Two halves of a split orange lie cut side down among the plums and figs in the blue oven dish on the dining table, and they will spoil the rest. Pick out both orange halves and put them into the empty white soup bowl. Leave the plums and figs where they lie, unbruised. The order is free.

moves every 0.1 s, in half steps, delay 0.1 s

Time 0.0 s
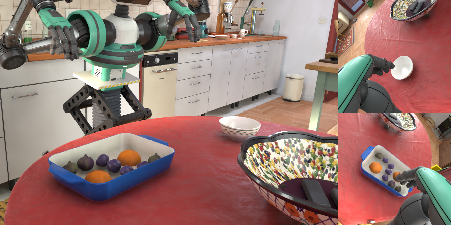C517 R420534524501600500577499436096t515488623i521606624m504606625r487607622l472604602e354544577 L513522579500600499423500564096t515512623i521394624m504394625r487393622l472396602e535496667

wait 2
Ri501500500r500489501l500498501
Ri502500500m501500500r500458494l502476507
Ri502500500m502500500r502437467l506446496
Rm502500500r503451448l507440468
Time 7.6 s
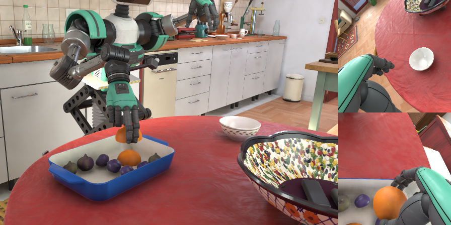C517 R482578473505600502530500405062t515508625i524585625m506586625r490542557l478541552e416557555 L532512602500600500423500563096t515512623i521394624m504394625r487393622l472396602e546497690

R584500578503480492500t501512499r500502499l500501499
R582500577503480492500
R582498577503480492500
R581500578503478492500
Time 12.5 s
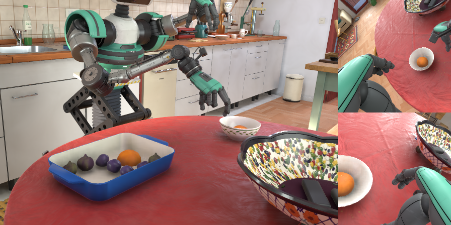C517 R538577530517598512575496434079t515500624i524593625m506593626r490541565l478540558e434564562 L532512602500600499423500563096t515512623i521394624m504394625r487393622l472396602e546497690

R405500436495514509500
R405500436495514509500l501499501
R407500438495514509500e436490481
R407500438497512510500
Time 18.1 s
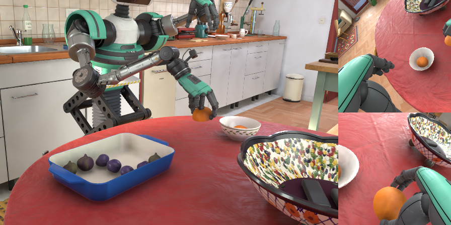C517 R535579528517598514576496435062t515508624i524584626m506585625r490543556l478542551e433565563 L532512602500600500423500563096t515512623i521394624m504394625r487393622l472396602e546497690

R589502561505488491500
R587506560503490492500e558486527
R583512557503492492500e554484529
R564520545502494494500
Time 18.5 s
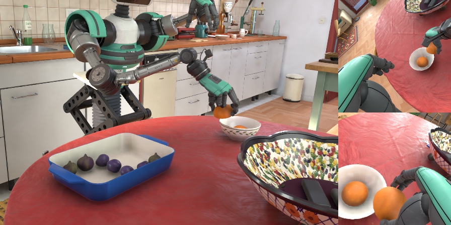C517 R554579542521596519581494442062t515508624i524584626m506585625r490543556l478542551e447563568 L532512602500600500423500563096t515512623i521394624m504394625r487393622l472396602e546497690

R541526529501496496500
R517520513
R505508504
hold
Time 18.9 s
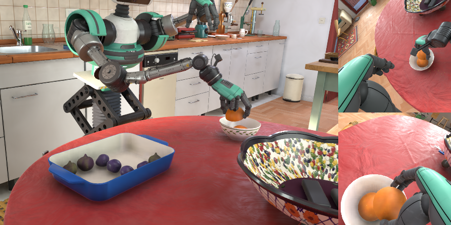C517 R564584549522595521583492445062t515508624i524584626m506585625r490543556l478542551e453561573 L532512602500600500423500563096t515512623i521394624m504394625r487393622l472396602e546497690

hold
R504514501
R509530502
R510542503
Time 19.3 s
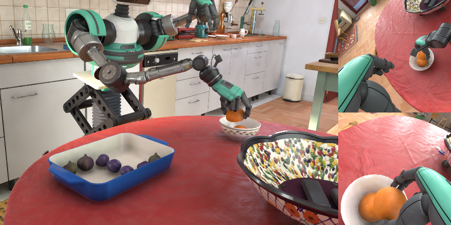C517 R565586549523595521583492444062t515508624i524584626m506585625r490543556l478542551e454562574 L532512602500600499423500563096t515512623i521394624m504394625r487393622l472396602e546496690

R508542503
R503536502
R500524500
R500510500
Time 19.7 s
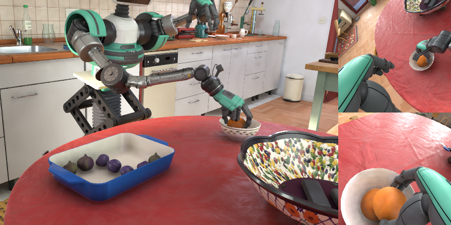C517 R566594549523595520583492444062t515508624i524584626m506585625r490543556l478542551e454564575 L532512602500600500423500563096t515512623i521394624m504394625r487393622l472396602e546497690

hold
hold
hold
Rt500506500i500497500m500497500
R500496500t499500500i500499500m500499500
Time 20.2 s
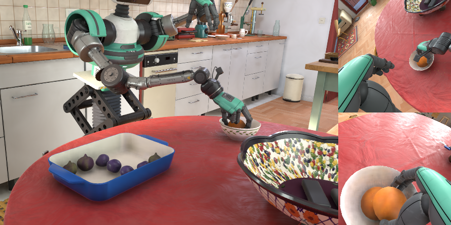C517 R566595549523595520583492444062t515508624i524584626m506585625r490543556l478542551e454564576 L532512602500600499423500563096t515512623i521394624m504394625r487393622l472396602e546496690

R498494499t500499500i500501500m500501500
R498486499t500499500i500502500m500502500
R497468500t501499500i500503500m500503500
R496444502t500497500i500504500m500504500r500499501l500499501
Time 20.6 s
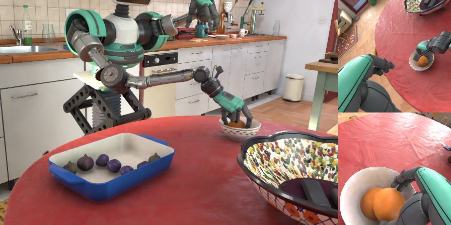C517 R566593549523595520583492444066t515506624i524586626m506587625r490543556l478542551e454564575 L532512602500600500423500563096t515512623i521394624m504394625r487393622l472396602e546497690

R484420508t500492500i500509500m500509500r500499502
R469406514t500491500i500510500m500509500r500498506l501498505
R445412525r500499504l501499504
R426428534r500498504l501499506e449514471
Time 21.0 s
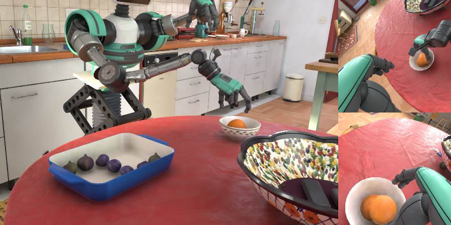C517 R562577551523595520583492444084t515497624i524596626m506596626r490541560l478540554e452562572 L532512602500600499423500563096t515512623i521394624m504394625r487393622l472396602e546497690

R427450532r500498503
R444468527r500499503l500499503
R469484517r500500502
Rl500500501
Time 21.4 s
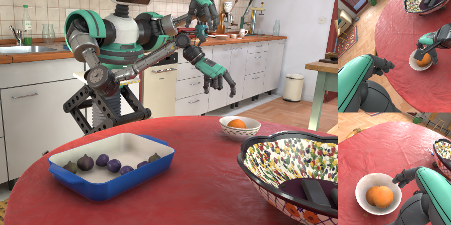C517 R549567557524595520583491444087t515496624i524598626m506597626r490539564l479539559e443565568 L532512602500600499423500563096t515512623i521394624m504394625r487393622l472396602e546497690

R499500502r500501501
Rr500501501
Rr500501501
Rr500500501
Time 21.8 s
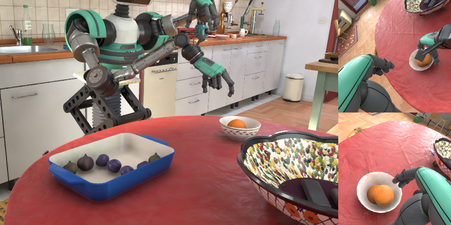C517 R548567557523595520583492444087t515496624i524598626m506597626r490540565l478539559e443565567 L532512602500600500423500563096t515512623i521394624m504394625r487393622l472396602e546497690

hold
hold
hold
hold
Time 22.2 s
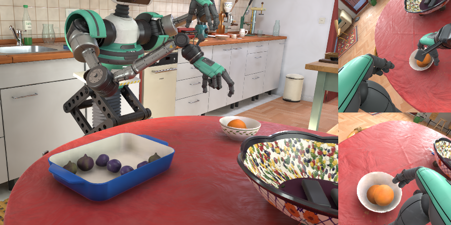C517 R548567557523595520583492444087t515496624i524598626m506597626r490540566l478539559e443565567 L532512602500600499423500563096t515512623i521394624m504394625r487393622l472396602e546497690

hold
hold
hold
hold
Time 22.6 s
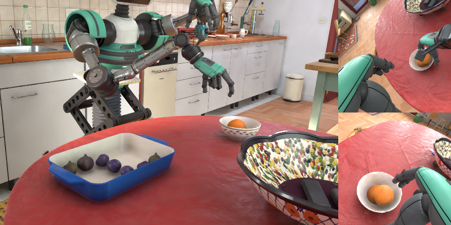C517 R548567557523595520583492444087t515496624i524598626m506597626r490540566l478539559e443565567 L532512602500600500423500563096t515512623i521394624m504394625r487393622l472396602e546497690

done
